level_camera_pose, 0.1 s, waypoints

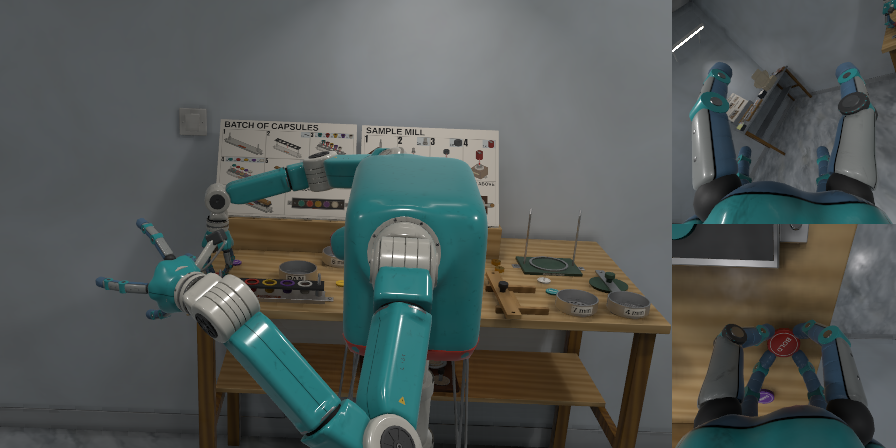R -292 823 1966, 0 100 -2, -72 1 69, 33, tips 0 -23 123, 23 0 124, 0 23 123, -23 0 123. L -270 459 1099, -66 7 75, 75 -2 66, 126, tips 0 73 123, 73 0 123, 0 -73 123, -73 0 123. Base. Camera 844, 1 32 95, 100 -4 0
R427706741500600498428501569033t500500500i500500500m500500500r500500500 L432615525434507575575498566126t500500500i500500500m500500500r500500500 B500500500

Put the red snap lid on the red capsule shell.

R429703740500600499428501569018t500504498i493500497m500493498r506500498 L432615524435507576576498565126
